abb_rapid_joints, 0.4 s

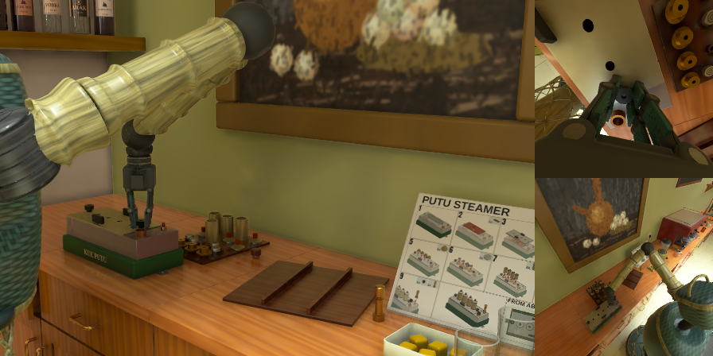R joints 116 11 60 116 -74 -58 46, 547 124 130, 0 0 -100, 74 -67 0, 22. Torso joints 726. Base. Camera -324 -1175 536, 71 68 -19, 69 -72 1
MoveAbsJ [116.4,10.9,59.9,116.2,-74.3,-57.9,45.7], vmax, fine, tool0;
g_MoveTo 21.7;
Set_torso [726.4];
Set_base [0.0,0.0,0.0];

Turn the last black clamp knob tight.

MoveAbsJ [119.1,9.3,57.3,116.2,-71.8,-54.7,74.5], vmax, fine, tool0;
g_MoveTo 17.7;
